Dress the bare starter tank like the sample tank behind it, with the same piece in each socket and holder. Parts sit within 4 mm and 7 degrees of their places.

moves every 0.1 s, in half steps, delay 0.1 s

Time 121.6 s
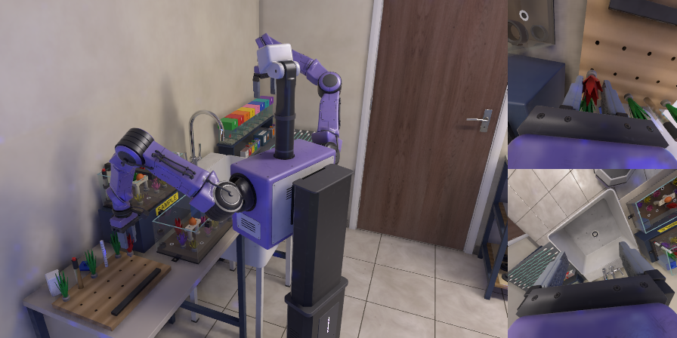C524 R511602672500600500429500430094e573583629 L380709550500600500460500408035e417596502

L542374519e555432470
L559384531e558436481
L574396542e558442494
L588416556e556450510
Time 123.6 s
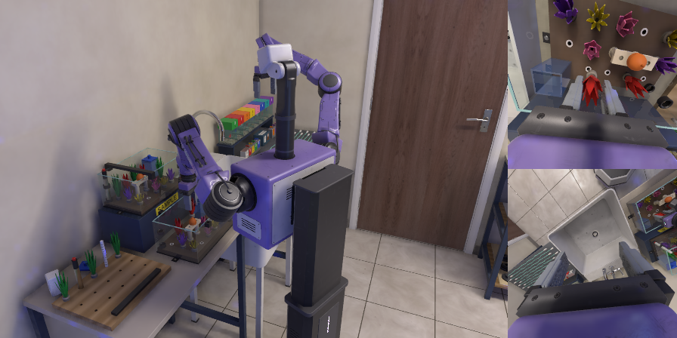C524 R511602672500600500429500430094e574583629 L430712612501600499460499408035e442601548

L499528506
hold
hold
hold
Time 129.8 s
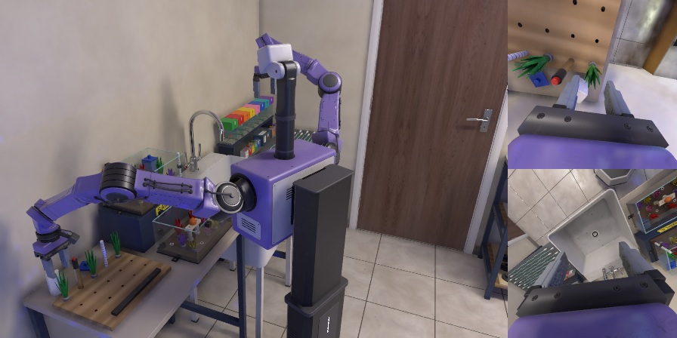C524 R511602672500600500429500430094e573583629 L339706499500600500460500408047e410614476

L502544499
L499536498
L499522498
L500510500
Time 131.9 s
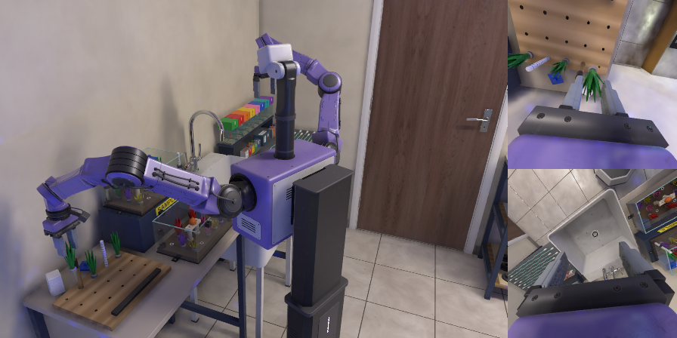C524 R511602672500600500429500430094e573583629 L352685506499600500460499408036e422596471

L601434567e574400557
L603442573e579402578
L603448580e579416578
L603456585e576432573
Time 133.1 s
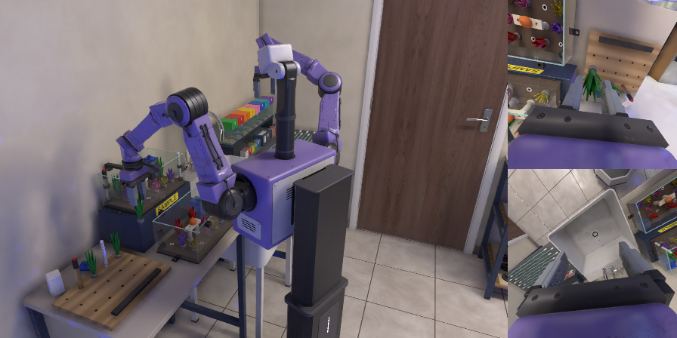C524 R511602672500600500429500430094e573583629 L398667548499600499460499408036e454569503

L569542614e500512566
L561564610
L552582598
L539604578
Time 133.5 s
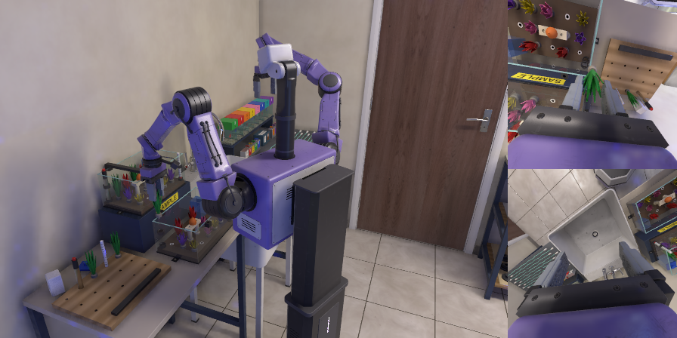C524 R511602672500600500429500430094e574583629 L408674566500600498460498408036e455571514

L526620558
L515630534
L508634517
L504618505503500500500
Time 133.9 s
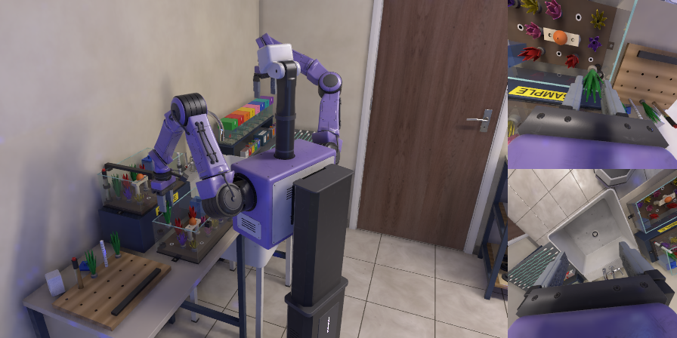C524 R511602672500600500429500430094e574583629 L413693575500600499460499408036e451578528

L501596502
L503560500
hold
hold
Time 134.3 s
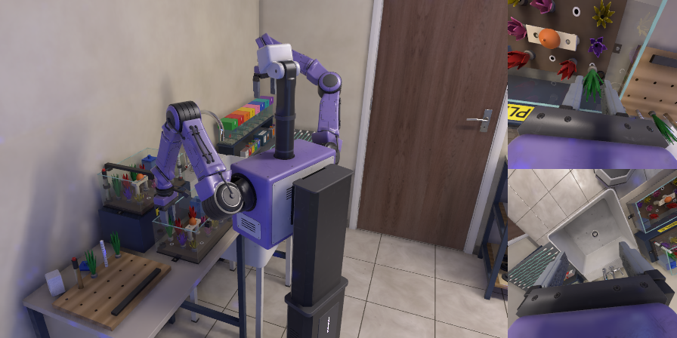C524 R511602672500600500429500430094e574583629 L413708576500600500460500408036e445586536

L502502499
hold
hold
L500504500
L500508500
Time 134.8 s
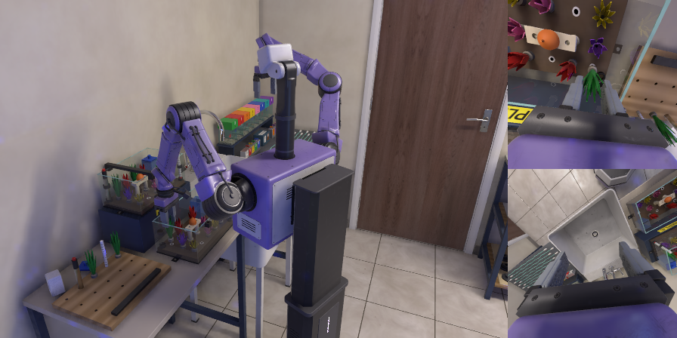C524 R511602672500600500429500430094e574583629 L413708576500600500460500408036e444586536

L500510500
L500512500
L500512500
L500514500
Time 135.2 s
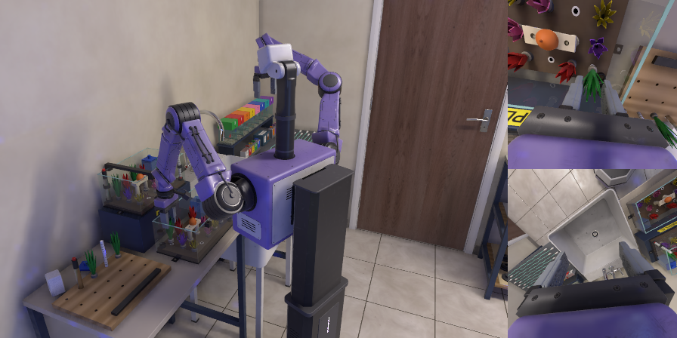C524 R511602672500600500429500430094e574583629 L413710576500600500460500408036e444587537

L500500500
hold
hold
hold
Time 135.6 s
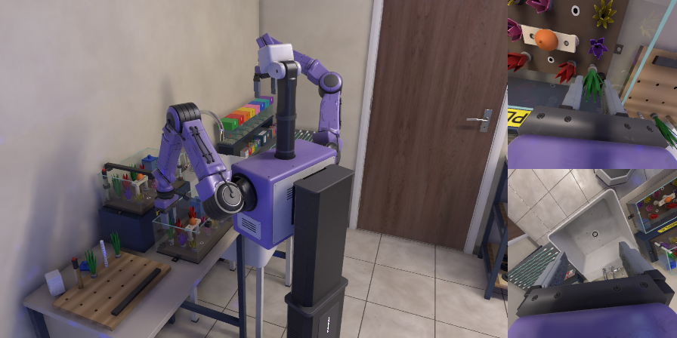C524 R511602672500600500429500430094e574583629 L413710576500600500460500408036e444587537

hold
hold
L502496499
L500492500
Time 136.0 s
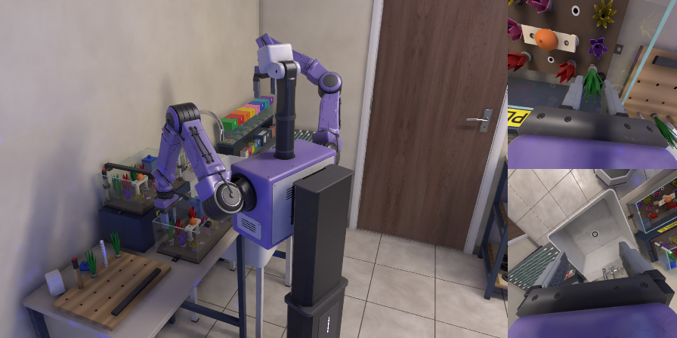C524 R511602672500600500429500430094e574583629 L413710576500600500460500408036e444587537

hold
hold
hold
hold
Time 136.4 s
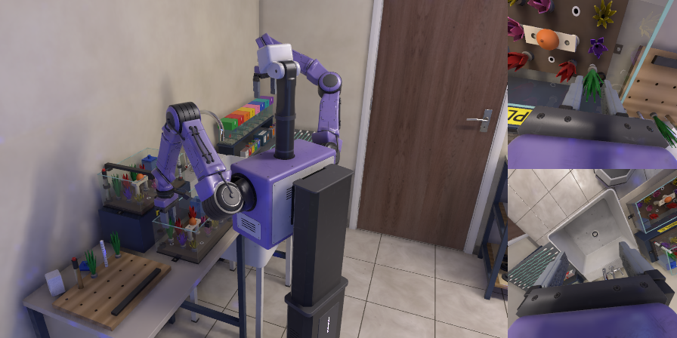C524 R511602672500600500429500430094e574583629 L413709576500600500460500408036e444587537

hold
L502502499
L503504500
L504508499
L503510500
L502512499
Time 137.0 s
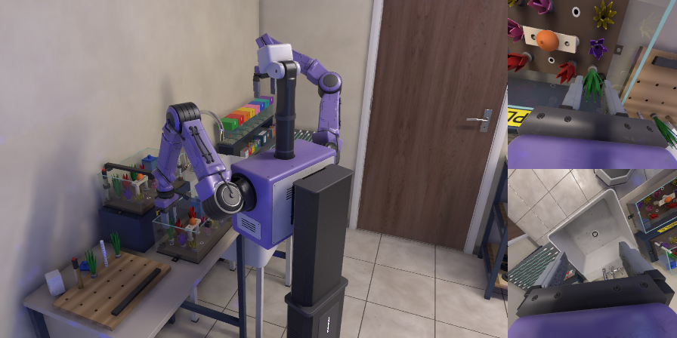C524 R511602672500600500429500430094e574583629 L413710576500600500460500408036e444587537

L500512500
L500512500
L500512500
L500510500
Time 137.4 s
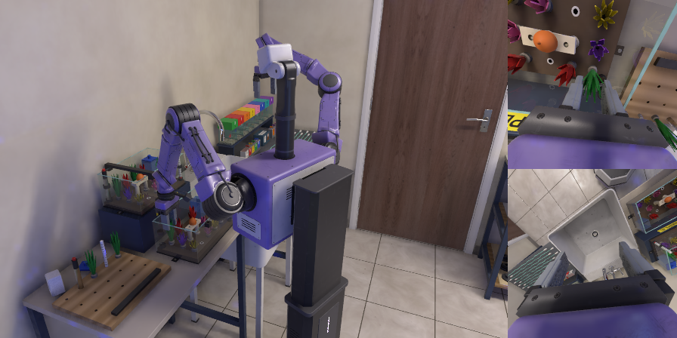C524 R511602672500600500429500430094e574583629 L413712576500600500460500408036e444589538

hold
hold
hold
L500500500500500500510
L502500499500500500507
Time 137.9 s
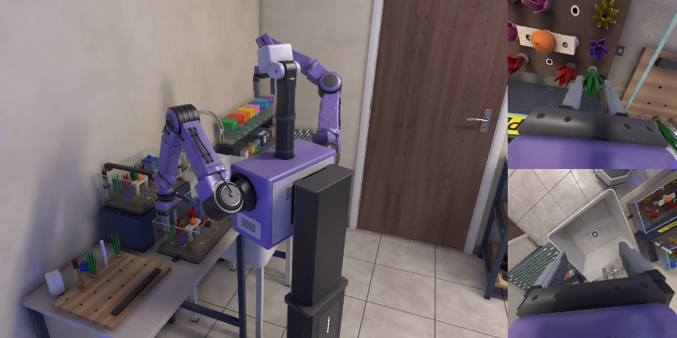C524 R511602672500600500429500430094e574583629 L413713576500600500460500408036e443589539

hold
hold
L500494500
L500472500
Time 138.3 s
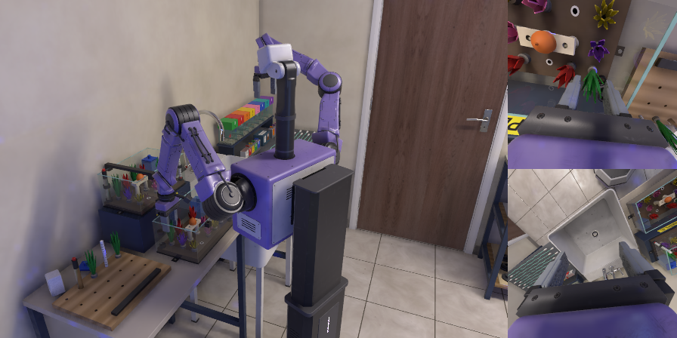C524 R511602672500600500429500430094e574583629 L414713576500600500460500408043e443589538

L499442498
L497410492
L491388482
L479388456
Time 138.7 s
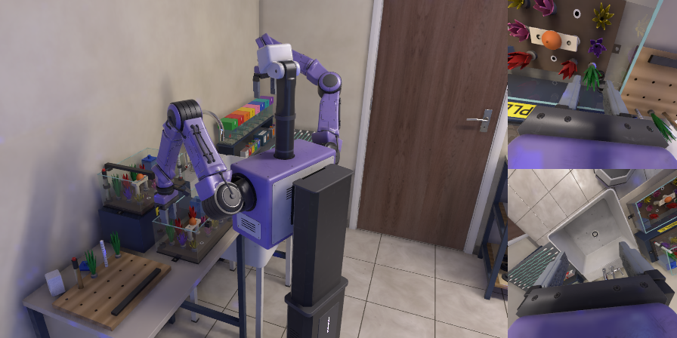C524 R511602672500600500429500430094e573583629 L413703575500600500460500408043e446584535

L465402431
L448430409
L434456397499500498503
L421480392
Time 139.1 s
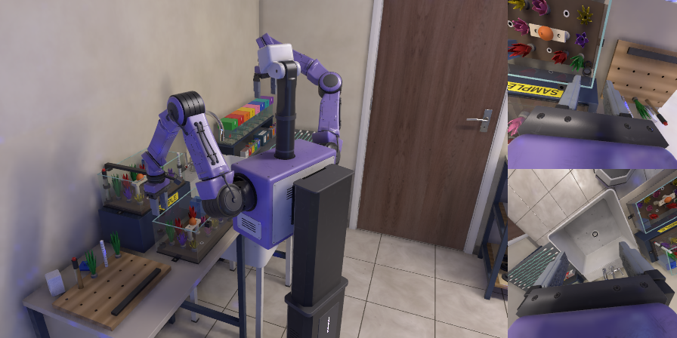C524 R511602672500600500429500430094e573583629 L406687562500600500460500408046e449574518

L411498397
L403512403
L400522408
L395530414
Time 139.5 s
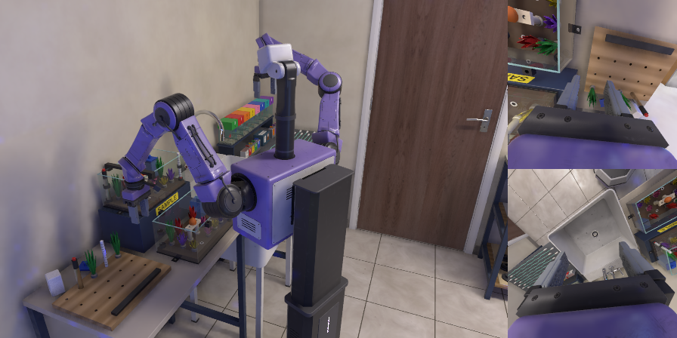C524 R511602672500600500429500430094e574583629 L392687548501600500460501408046e443575511

L391536422
L385542432
L384546440
L383550448
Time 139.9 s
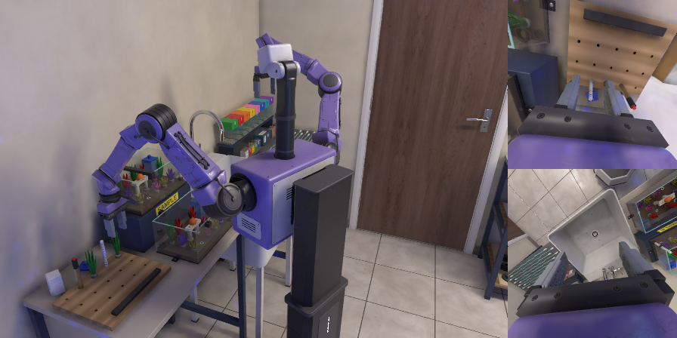C524 R511602672500600500429500430094e574583629 L374693535501600500460501408046e431581506

L385554457
L401552469
L421546479
L453530491
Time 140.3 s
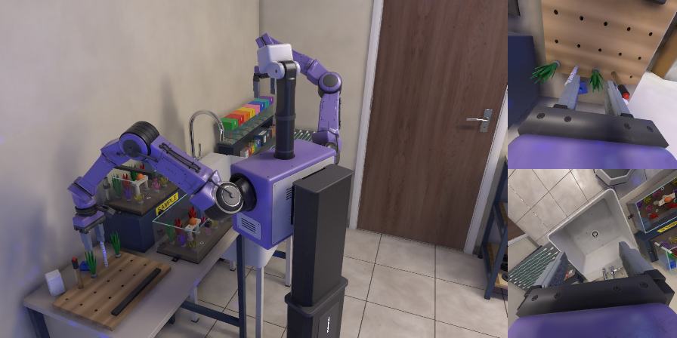C524 R511602672500600500429500430094e574583629 L357701528501600500460500408046e419594504

L478516497
hold
hold
hold
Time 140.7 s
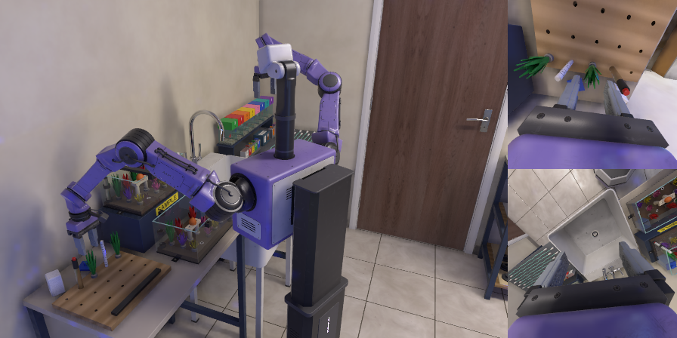C524 R511602672500600500429500430094e574583629 L352704528500600500460500408046e415599504

hold
L498516501
L498532501
L500548500
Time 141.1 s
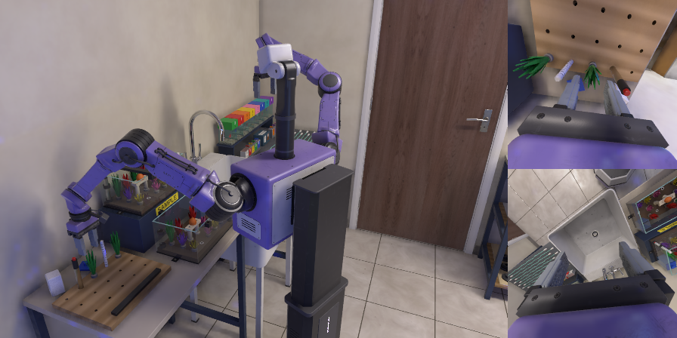C524 R511602672500600500429500430094e574583629 L352705528500600500460500408046e415599505

L500554500
L499552498
L500542500
L500526500
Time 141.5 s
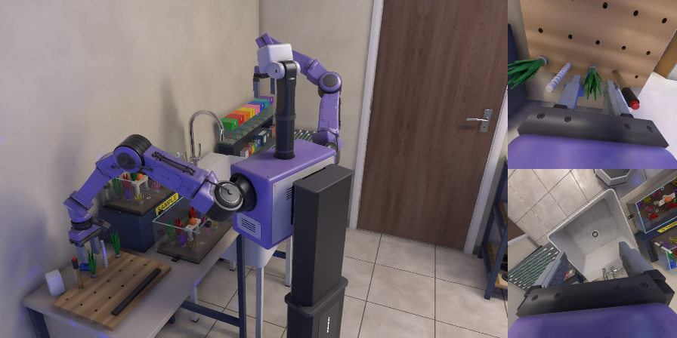C524 R511602672500600500429500430094e574583629 L352715528501600500460500408046e412605506

hold
hold
hold
L500500500500500500486
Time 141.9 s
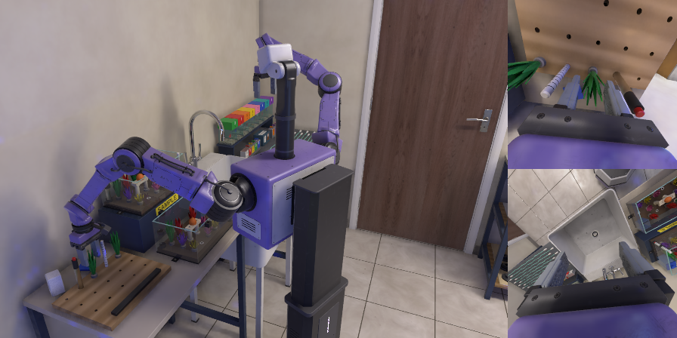C524 R511602672500600500429500430094e574583629 L352716528500600500460500408046e411606506

hold
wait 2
L502496499
L502470499
L507440502
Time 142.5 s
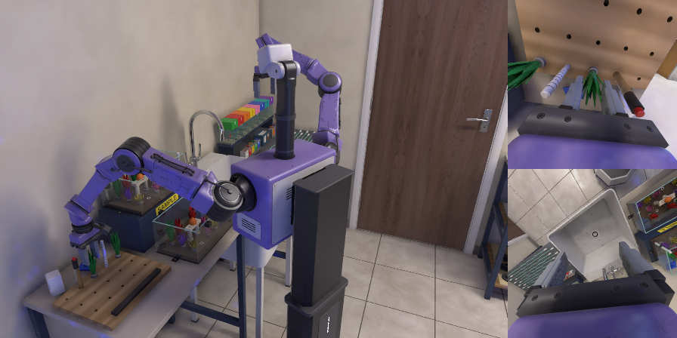C524 R511602672500600500429500430094e574583629 L352716528500600500460500408036e412605506

L524408512
L549394521e553418487
L573392533
L588400543
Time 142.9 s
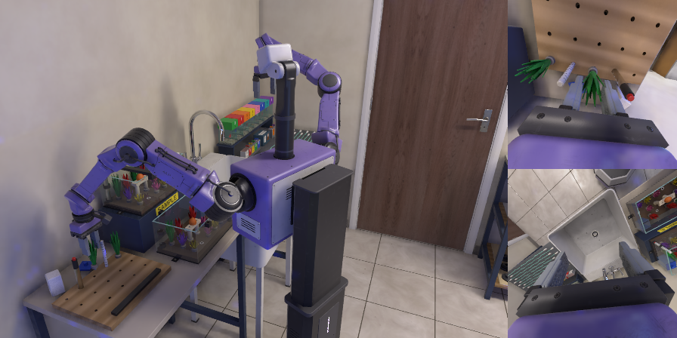C524 R511602672500600500429500430094e573583629 L355704529500600500460500408036e417597505

L597410555
L603420563
L606430570
L608438576
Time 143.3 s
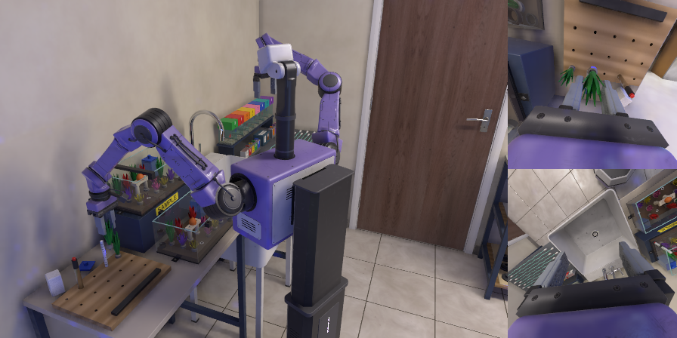C524 R511602672500600500429500430094e573583629 L370688537500600500460500408036e430583506

L607448585
L606454590
L604464594
L602472601
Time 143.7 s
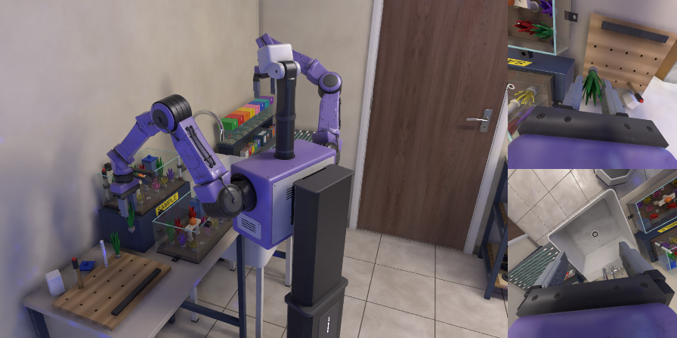C524 R511602672500600500429500430094e573583629 L390678553500600499460499408036e446574512

L598482606
L596494610
L591508614
L587522617
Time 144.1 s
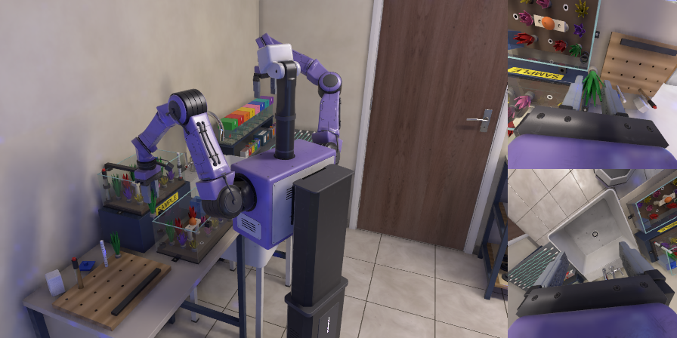C524 R511602672500600500429500430094e573583629 L406675570500600499460499408036e454573521

L577542615
L569560611
L557582602
L548600589e479562579
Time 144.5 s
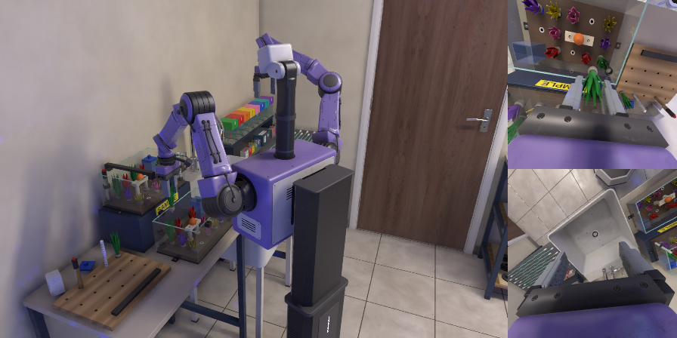C524 R511602672500600500429500430094e574583629 L418682588500600499460499408036e457579534

L536618571e465568569
L524626552e455574559
L514618532e455568547
L508598517
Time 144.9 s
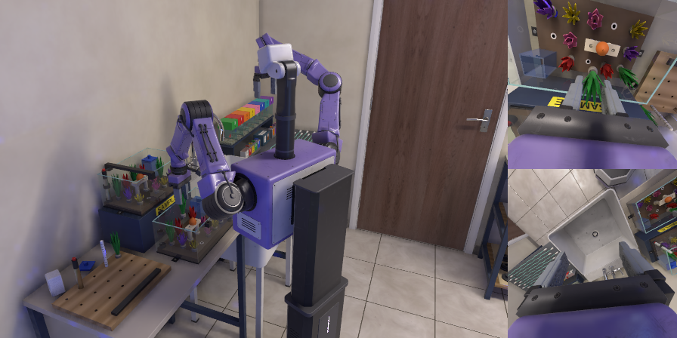C524 R511602672500600500429500430094e574583629 L424700600500600499460499408036e451591545

L503562508
hold
hold
L502502499
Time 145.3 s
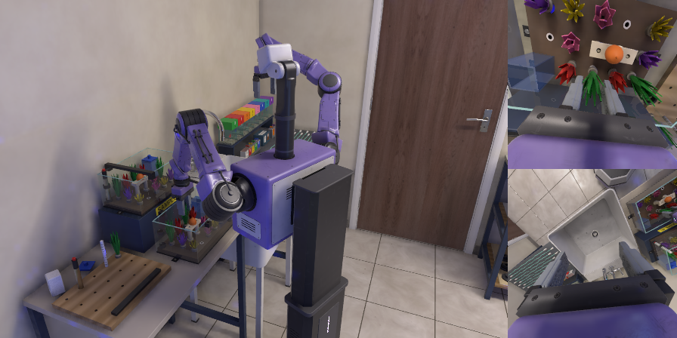C524 R511602672500600500429500430094e574583629 L424711601500600499460500408036e448596548

hold
hold
L500502500
L500506500
L498510501
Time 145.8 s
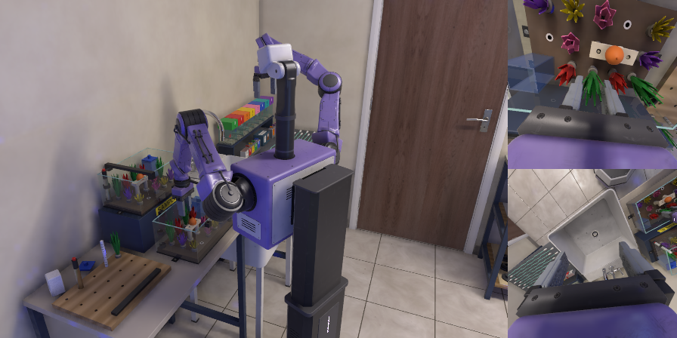C524 R511602672500600500429500430094e574583629 L424711601500600500460500408036e448596548

L497512500
L499514498
L500514500
L500514500
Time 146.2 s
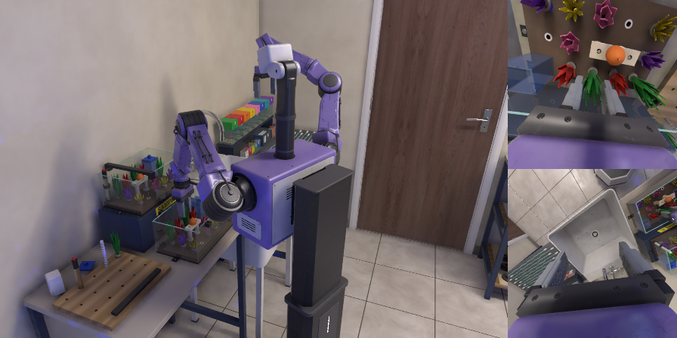C524 R511602672500600500429500430094e574583629 L424713601500600500460500408036e448597549

L500512500
L500510500
hold
hold
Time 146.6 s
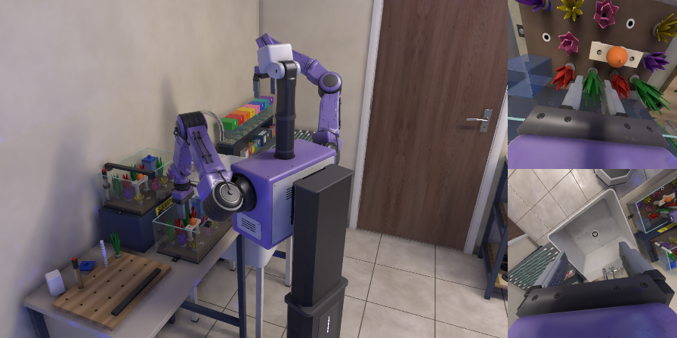C524 R511602672500600500429500430094e574583629 L424715601500600499460500408036e448598550

hold
L500500500500500500510
L500500500500500500507
L500496500
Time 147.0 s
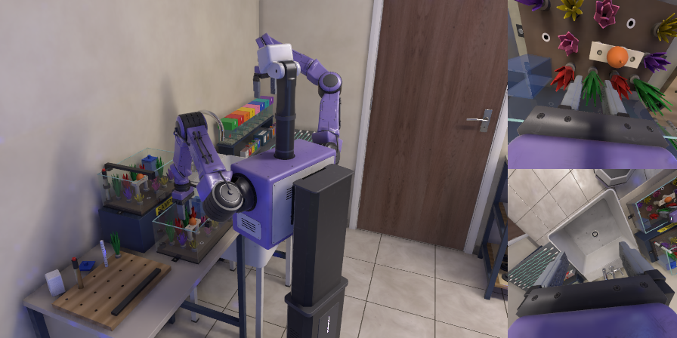C524 R511602672500600500429500430094e574583629 L424715601500600500460500408046e448598550

L500472500
L500440497
L499408486
L499390468
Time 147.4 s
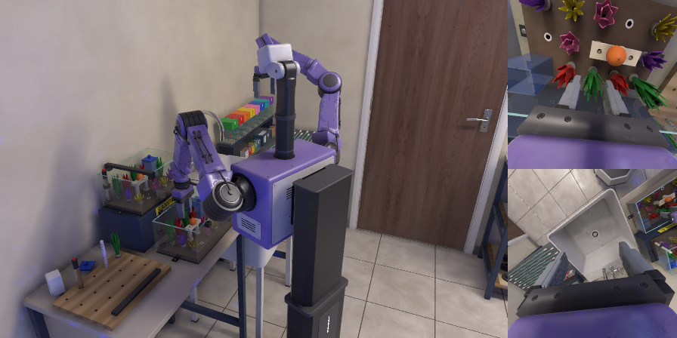C524 R511602672500600500429500430094e573583629 L424710601500600500460500408043e449593547

L492396436
L484414406
L472440383
L459460373499498498503
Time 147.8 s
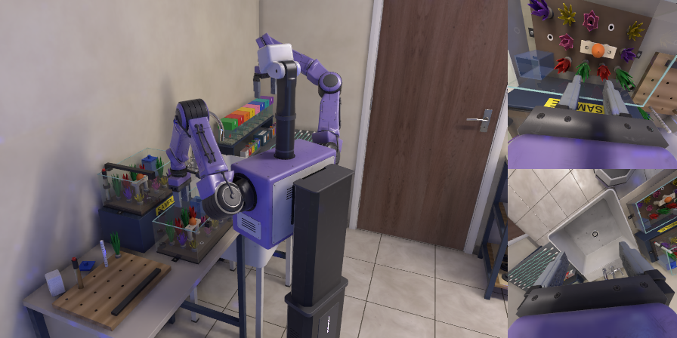C524 R511602672500600500429500430094e573583629 L422693590500600500460500408043e451581533

L444476374
L428490379
L414502390
L398510402
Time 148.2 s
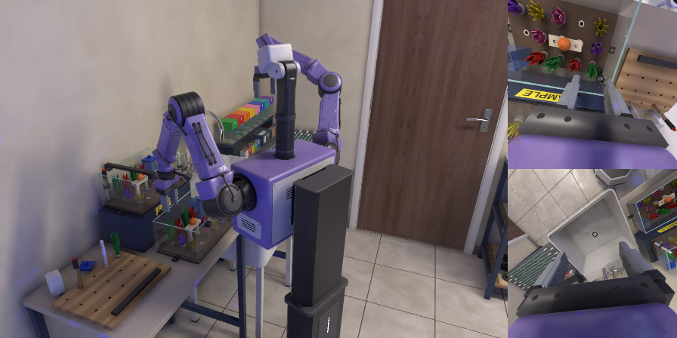C524 R511602672500600500429500430094e574583629 L413689570500600500461500408046e447576520

L386518419
L376526436e426534468
L369532454
L366538469
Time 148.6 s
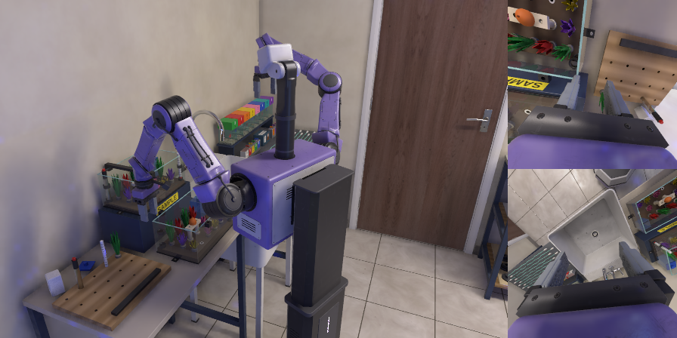C524 R511602672500600500429500430094e574583629 L397691559501600500461501408046e439578515

L365542484
L370548498
L392550507
L420550510
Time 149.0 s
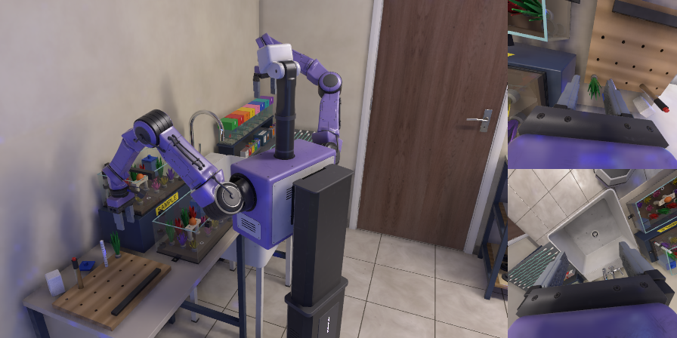C524 R511602672500600500429500430094e574583629 L373699555501600500461500408046e422593515

L453536508
hold
hold
hold
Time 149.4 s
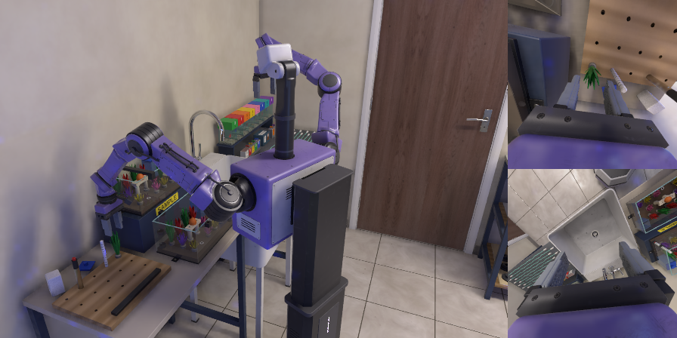C524 R511602672500600500429500430094e574583629 L365704556501600500461500408046e419599517

hold
hold
L498516501
L498532501
